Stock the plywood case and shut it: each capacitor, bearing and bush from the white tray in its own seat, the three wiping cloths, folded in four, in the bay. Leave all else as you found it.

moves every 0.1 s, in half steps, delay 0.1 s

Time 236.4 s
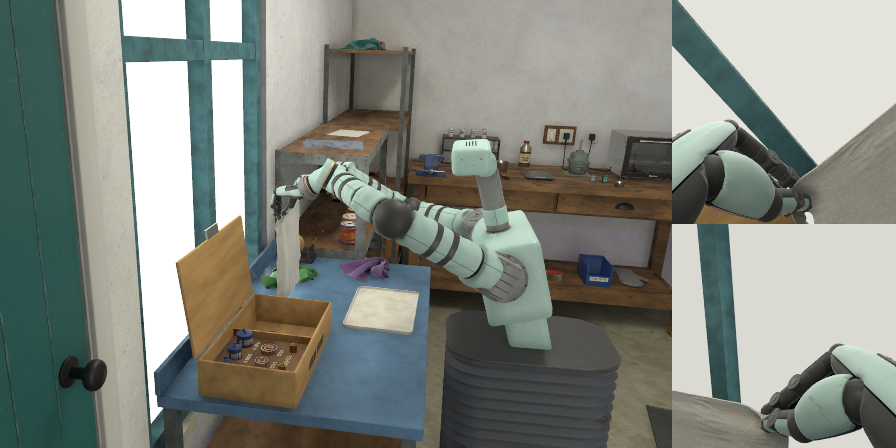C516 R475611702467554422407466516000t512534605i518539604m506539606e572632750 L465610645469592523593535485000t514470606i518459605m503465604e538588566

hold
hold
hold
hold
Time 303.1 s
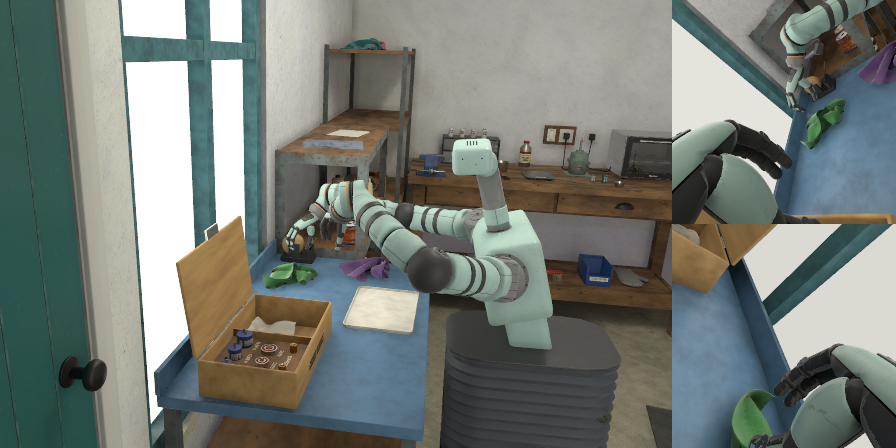C516 R474656704485599498415486450036t513515604i518564605m503564605e565637742 L503619613491598519543521412048t512491604i518431605m503430605e554603525

R458512472516478517500t499500500i500499500
R458514474518478519500t500501500i500499500m500498500
R459522478518480521500t500505500i500496500m500499500
R462530483516482521500t500502500i500498500m500498500
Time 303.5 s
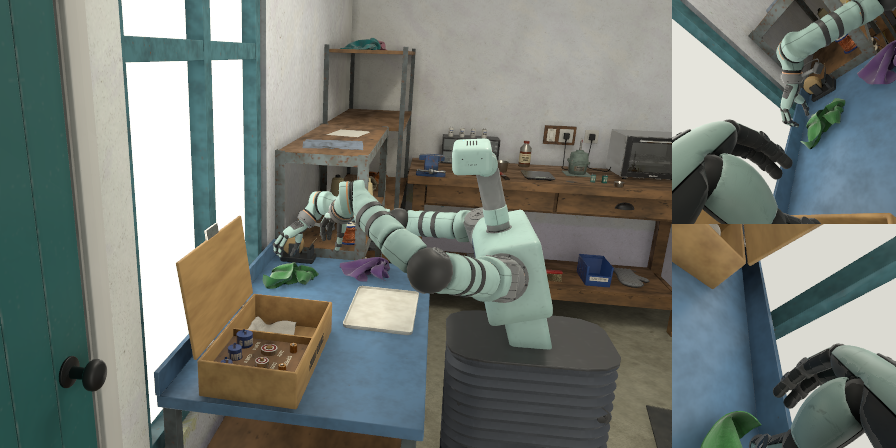C516 R463660698471595507427483434034t513516605i518562605m503563605e559640734 L503619613491598519543521412048t512491604i518431605m503430605e554603525

R467536488514484520500t500503500i500498500
R475538495512486518500t500509498i500495499m500496499
R481530498509490515500t500501500i500499500m501500500
R489518498504494511500t500507499i500496499m500498500
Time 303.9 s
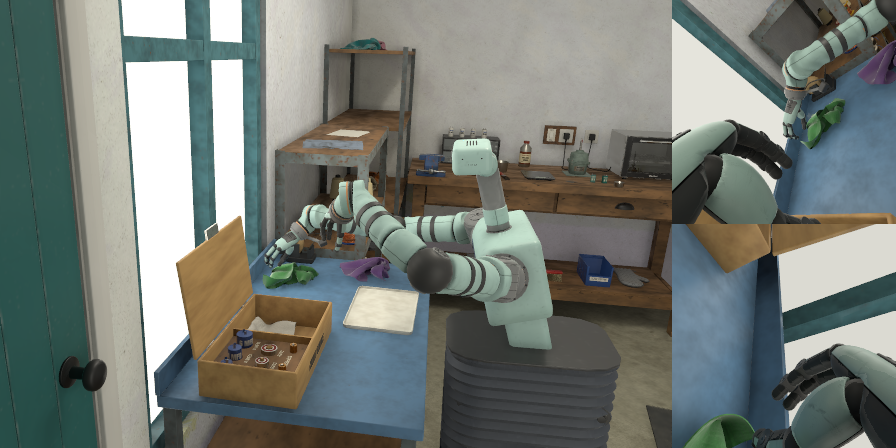C516 R456668697458590512437480425024t513522604i518558605m503560604e557645729 L503619613491598519543521412048t512491604i518431605m503430605e554603525

R496508501t500497501i500501501
R502500500500500502500
hold
Ri500501500
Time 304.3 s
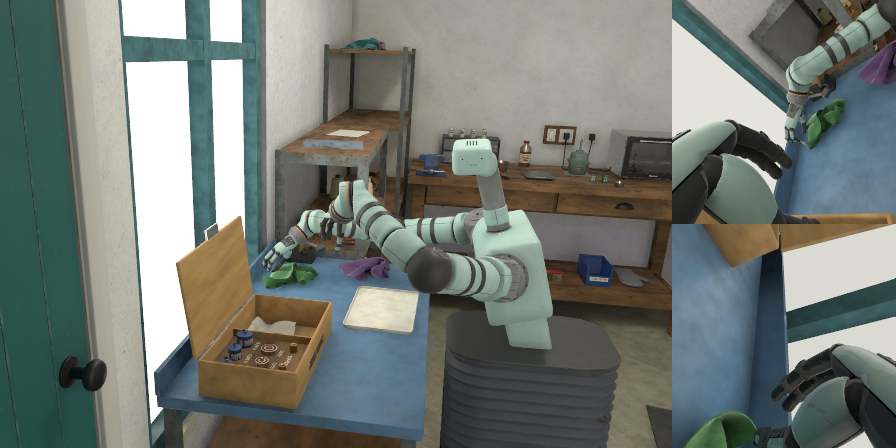C516 R455670697456589512438479425027t513520605i518560605m503559605e557646729 L503619613491598519543521412048t512491604i518431605m503430605e554603525

hold
Rt500499500
R502496502
hold
R504496501
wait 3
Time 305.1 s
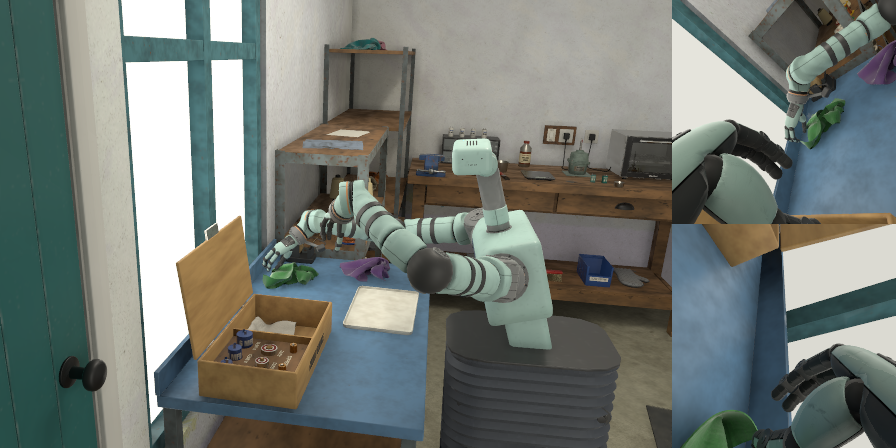C516 R455669697456589512438479425028t513519605i518560605m503559605e557646729 L503619613491598519543521412048t512491604i518431605m503430605e554603525

R498502500
R494512501t500501500i500499500m500501501
R493520504m500499501
R489524504t500502500i500498500
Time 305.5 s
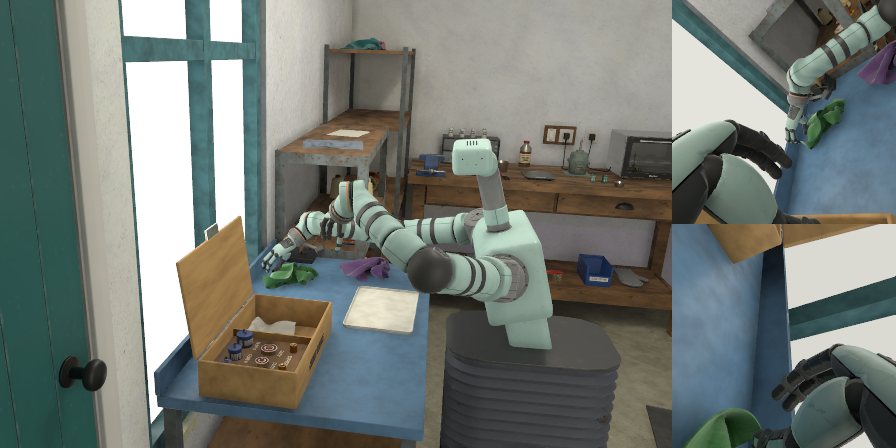C516 R453673697456589512438479425027t513520605i518559605m503560605e557647727 L503619613491598519543521412048t512491604i518431605m503430605e554603525

R486526503500500502500t500505499i500497499m500498499
R488524502t500501500i500499500m500499500
R492518502
R496510503
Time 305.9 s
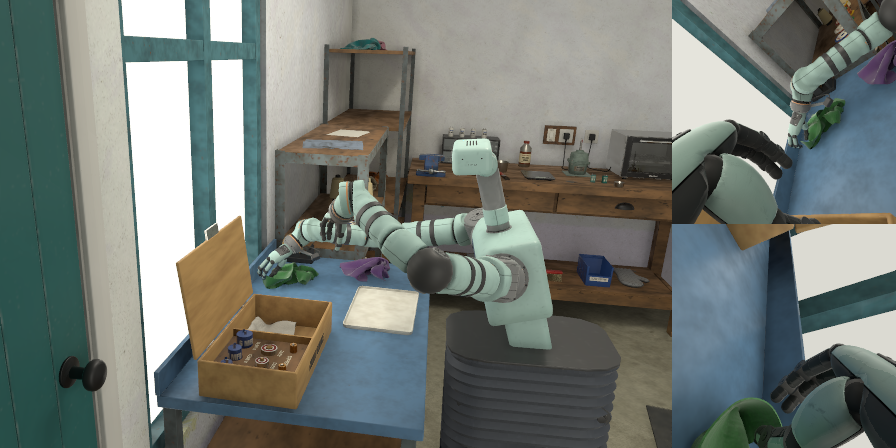C516 R450678698455589512438479424023t513522604i518558605m503558605e555648722 L503619613491598519543521412048t512491604i518431605m503430605e554603525

hold
hold
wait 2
Rt500503500i500497500m500496500
Rt500505500i500495500m500494500
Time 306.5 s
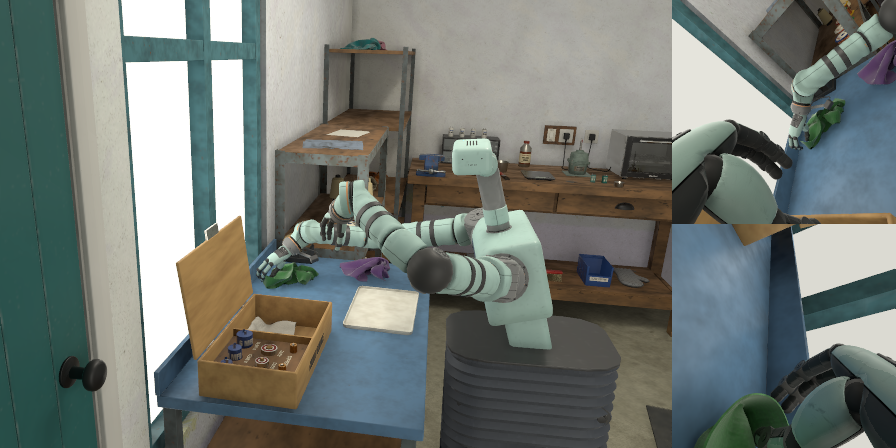C516 R450679698455589512438479424023t513522605i518557605m503557606e555648722 L503619613491598519543521412048t512491604i518431605m503430605e554603525

Ri500495500m500494500
Rt500504500i500494500m500494500
Rt500504500i500494500m500494500
Rt500504500i500494500m500494500
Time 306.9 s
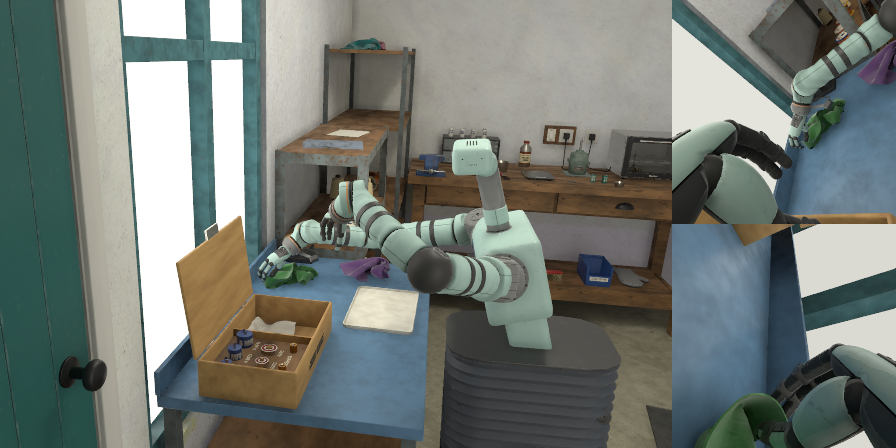C516 R450679698455589512438479424010t513527605i518551606m503550606e555648722 L503619613491598519543521412048t512491604i518431605m503430605e554603525

Rt500505500i500494500m500494500
Rt500505500i500494500m500494500
Rt500505500i500494500
Rt500505500m500497499
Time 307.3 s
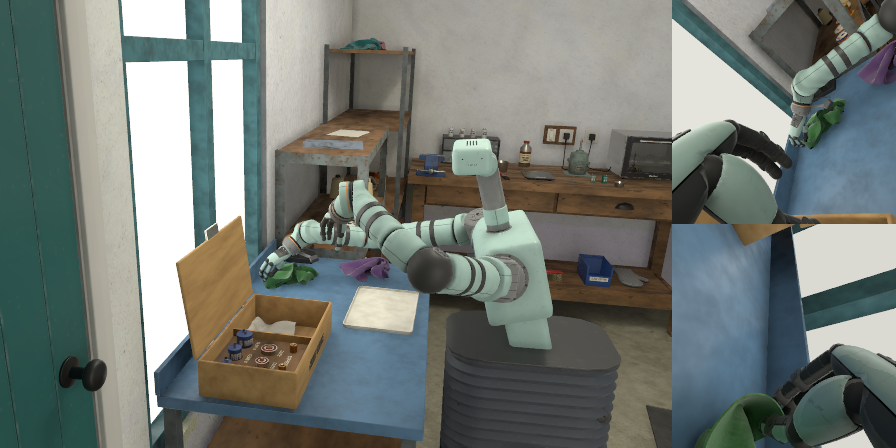C516 R450679698455589512438479424000t513532605i518545606m503543606e555648722 L503619613491598519543521412048t512491604i518431605m503430605e554603525

Rt500506500i500494498m500495499
Rt500507499
Rt501508497i499493497m501497499
Rt502517494i498488495m501495497
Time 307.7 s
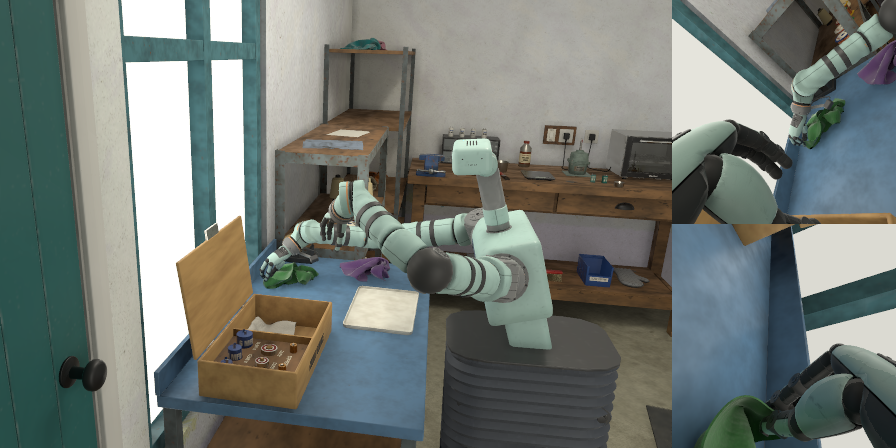C516 R450679698455589512438479424000t512532606i518541605m503539605e555648722 L503619613491598519543521412048t512491604i518431605m503430605e554603525

Rt503524490i497484493m501493496
Rt503526489i497484492
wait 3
R507482503500504498500
R509464504498510498500
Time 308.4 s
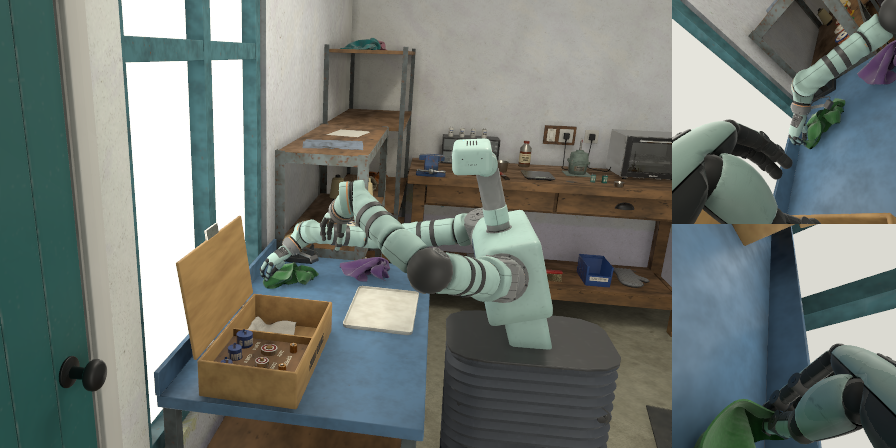C516 R450678698456589513437479425000t511533605i519540605m503538605e555647722 L503619613491598519543521412048t512491604i518431605m503430605e554603525

R513446506495514497500
R516436507495518495500
R516432507495520495500
R516432507495520495500
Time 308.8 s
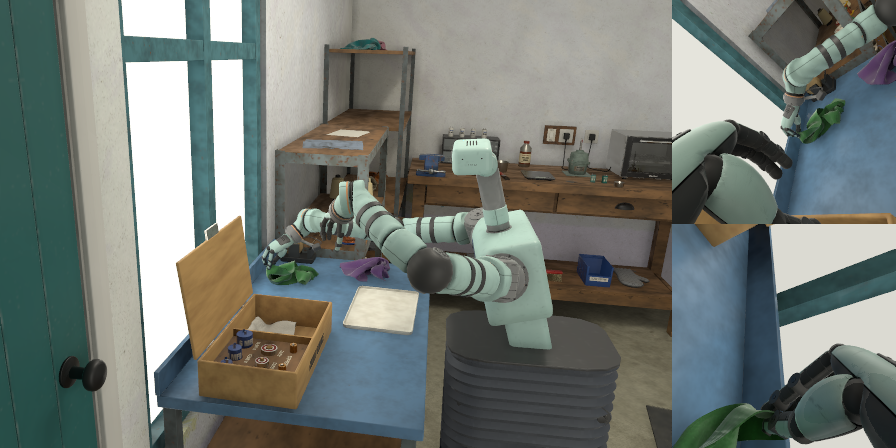C516 R452666700460591515427479435000t511533605i519540605m503538605e556642727 L503619613491598519543521412048t512491604i518431605m503430605e554603525

R516432501493518497500
R520434496493518497500e500468512
R523436491494518499500e500468512
R526438485492518500500
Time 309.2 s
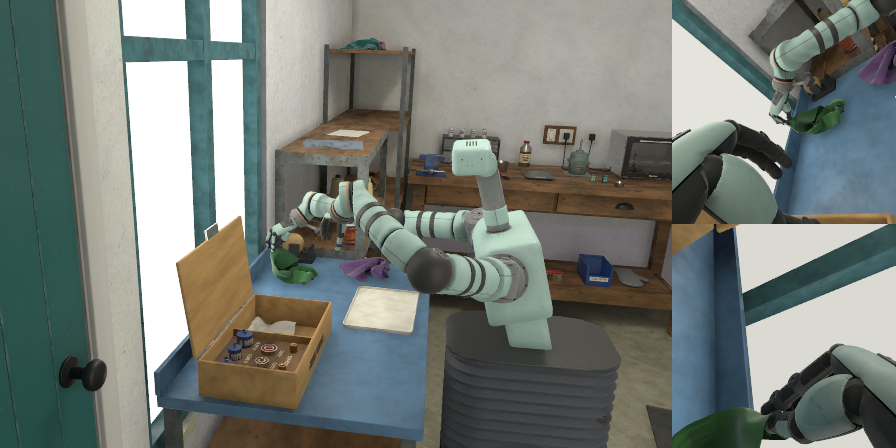C516 R456652699464592516418478447000t511533605i519540605m503538605e556635730 L503619613491598519543521412048t512491604i518431605m503430605e553603525

R526438478490518502500
R528440478490518502500
R528438478490516502500
R527438480492516502500
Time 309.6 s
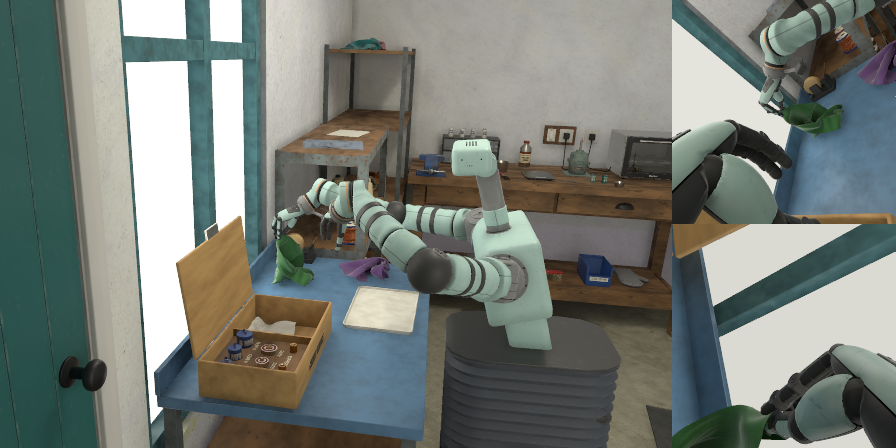C516 R461639694465593514412473460000t511533605i519540605m503538605e557630732 L503619613491598519543521412048t512491604i518431605m503430605e554603525

R524438479492518500500
R526440478490518500500
R526440478490516502500
R526440478492516502500
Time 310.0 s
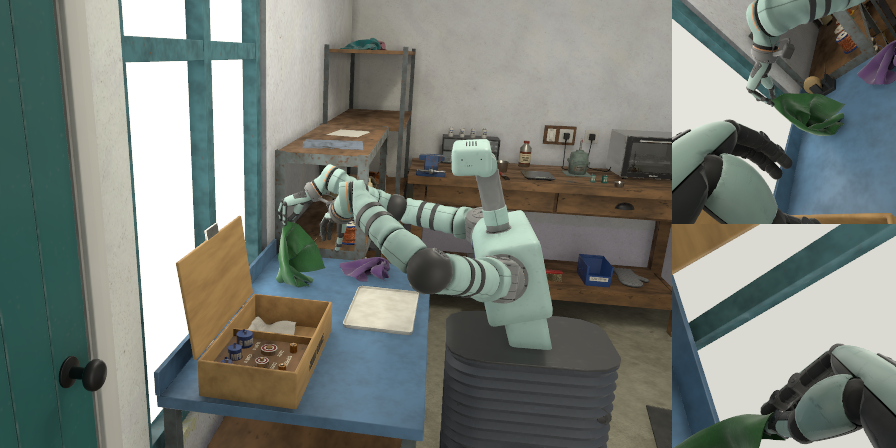C516 R467626690466593512408470474000t511533605i519540605m503538605e556624731 L503619613491598519543521412048t512491604i518431605m503430605e553603525

R526440478494516501500
R524440477495516503500
R524438475495516505500
R524438477497516505500
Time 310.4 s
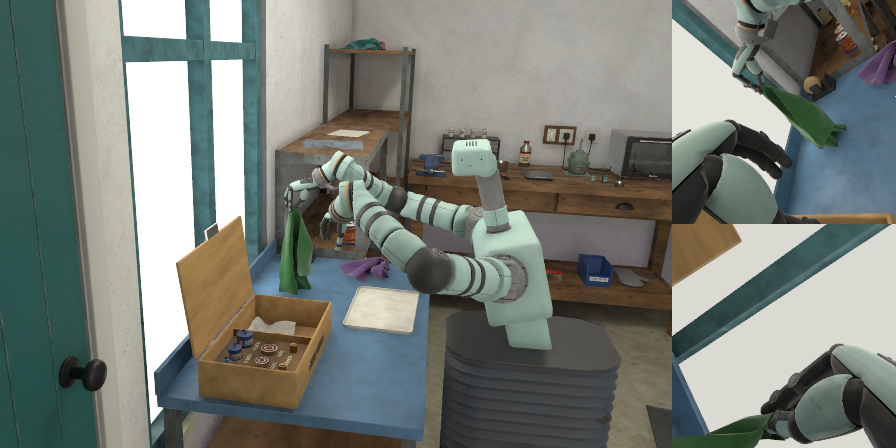C516 R471613685466593512406467486000t511533605i519540605m503539605e555616728 L503619613491598519543521412048t512491604i518431605m503430605e553603525

R522438477497516505500
R522438477497516505500
R522440475497516505500
R522440475497516505500
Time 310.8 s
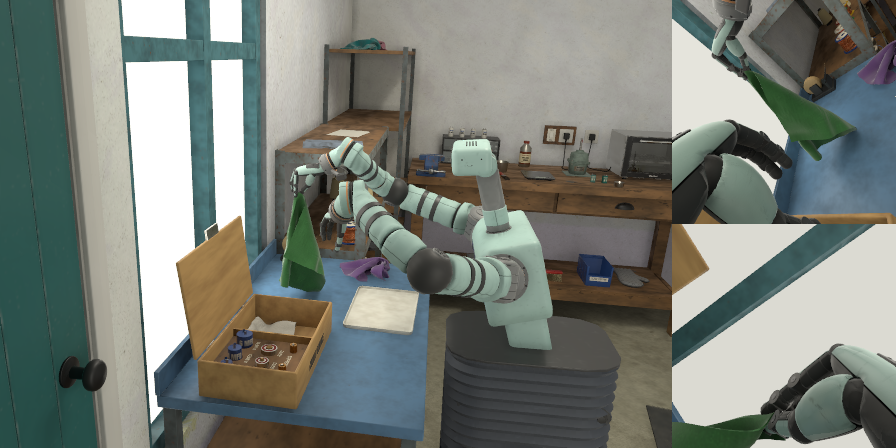C516 R476600679464592514407464499000t511534605i519540605m503539605e555607722 L503619613491598519543521412048t512491604i518431605m503430605e553603525

R522440477497516505500
R522438477497518507500
R522438475497516507500
R522440477497516505500
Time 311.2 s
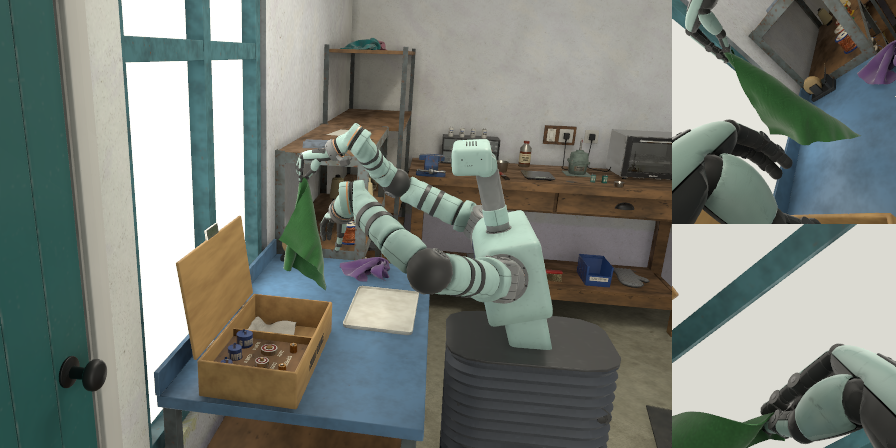C516 R480587674462591517409460511000t511534605i519540605m503539605e555598714 L503619613491598519543521412048t512491604i518431605m503430605e553603525

R520446480497514505500
R519452482499512504500
R516464487499510504500
R511474494498506502500
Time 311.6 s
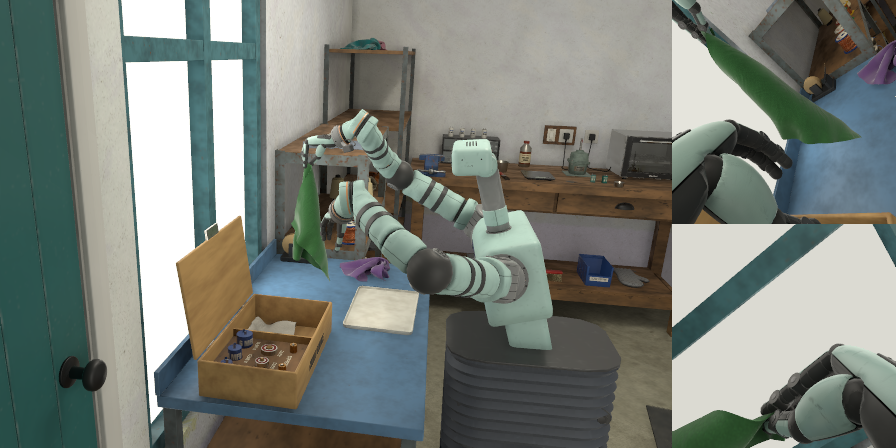C516 R483578670462590519412458521000t511534605i519540605m503539605e556591706 L503619613491598519543521412048t512491604i518431605m503430605e553603525

R506486499
R504494501500502502500
hold
hold
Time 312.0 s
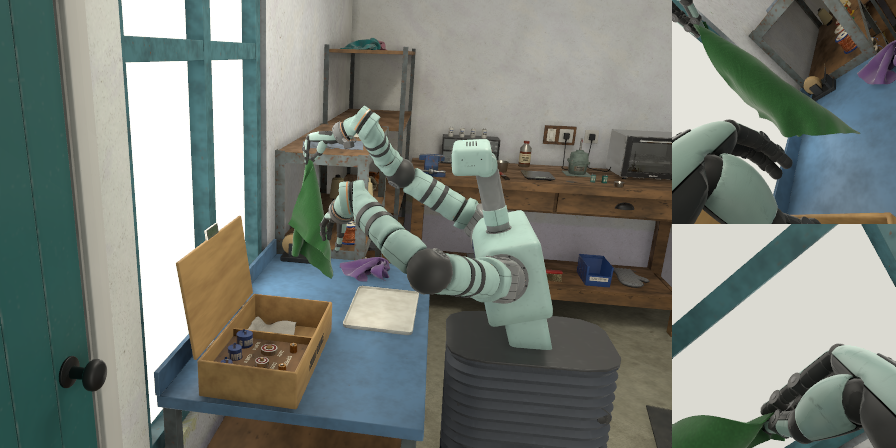C516 R483576669461590519412457522000t511534605i519540605m503539605e556590705 L503619613491598519543521412048t512491604i518431605m503430605e553603525

hold
hold
R505498503
hold
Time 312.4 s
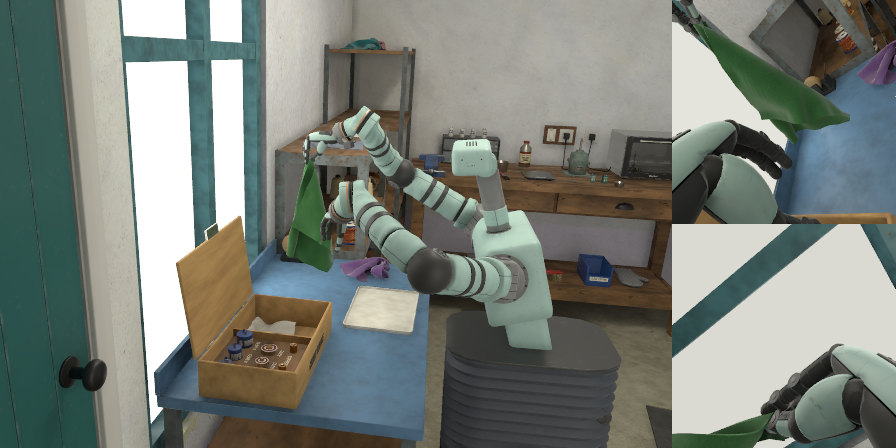C516 R483576669461590519412457522000t511534605i519540605m503539605e556590705 L503619613491598519543521412048t512491604i518431605m503430605e553603525

hold
R505498503
hold
hold
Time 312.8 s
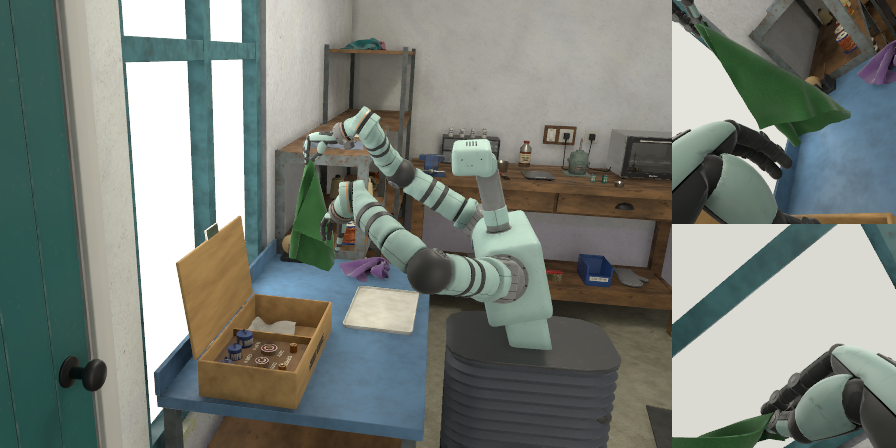C516 R484576669461590519412457522000t511534605i519540605m503539605e556590706 L503619613491598519543521412048t512491604i518431605m503430605e553603525

hold
hold
hold
hold
